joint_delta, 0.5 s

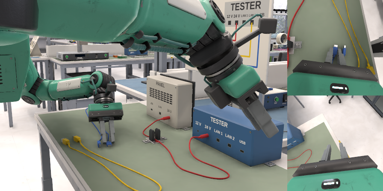R joints 66 92 -73 132 -127 64 65, 497 -464 206, 59 -16 -79, -27 -96 -1, 28. L joints 19 41 -47 124 -112 74 -41, 378 74 17, -9 -60 -79, -99 14 1, 15. Torso joints 707. Base. Camera 108 -863 368, 38 90 -21, 92 -39 0

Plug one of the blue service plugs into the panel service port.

L524496525529486521596485 B500500500
